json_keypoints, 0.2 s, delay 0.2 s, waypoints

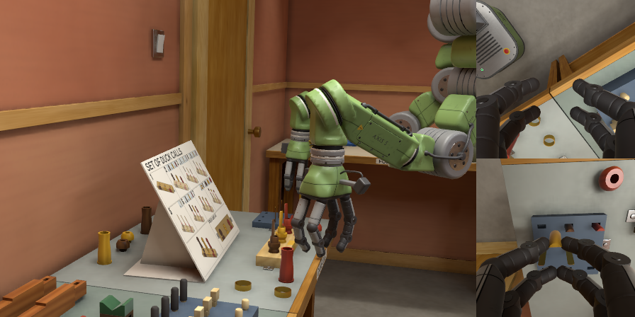R 499 -291 933, 7 -1 -100, 1 100 0, 10, tips 19 -13 146, 18 13 146, -18 8 144, -18 -6 144. L 321 439 983, 0 0 -100, 57 82 0, 36, tips 18 26 146, 18 -26 147, -18 -26 147, -18 26 147. Base. Camera 205 1490 1301, 26 -95 -15, -96 -26 3
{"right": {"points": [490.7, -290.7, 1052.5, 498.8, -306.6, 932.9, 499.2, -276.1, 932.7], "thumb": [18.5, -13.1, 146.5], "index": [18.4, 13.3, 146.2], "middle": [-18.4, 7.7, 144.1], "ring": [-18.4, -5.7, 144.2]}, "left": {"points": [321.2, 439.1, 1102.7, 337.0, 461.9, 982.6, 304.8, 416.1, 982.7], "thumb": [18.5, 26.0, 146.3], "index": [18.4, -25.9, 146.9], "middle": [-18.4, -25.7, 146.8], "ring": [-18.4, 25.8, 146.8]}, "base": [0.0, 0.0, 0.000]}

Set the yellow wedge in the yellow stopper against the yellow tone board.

{"right": {"points": [474.7, -244.5, 1070.9, 480.9, -253.8, 951.0, 480.9, -233.8, 951.1], "thumb": [18.5, -7.4, 144.4], "index": [18.4, 5.0, 143.4], "middle": [-18.4, 6.1, 143.3], "ring": [-18.4, -3.0, 143.2]}, "left": {"points": [320.1, 439.3, 1102.7, 336.4, 462.1, 982.8, 304.4, 416.3, 982.7], "thumb": [18.5, 25.9, 146.3], "middle": [-18.4, -24.4, 146.3], "ring": [-18.4, 26.1, 146.9]}, "base": [0.8, 0.0, 0.000]}
